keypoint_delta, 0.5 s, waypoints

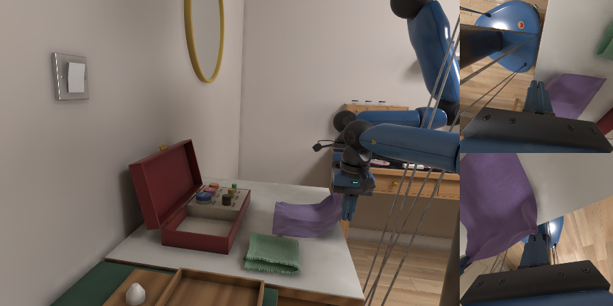R 377 321 960, -2 99 -14, 45 13 88, 2. L 325 326 756, 3 99 14, -98 0 21, 2. Base. Camera 404, 1 21 98, 100 -3 0

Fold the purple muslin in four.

R513496497502501504498499496 L508498499505500498496500500 B500500500
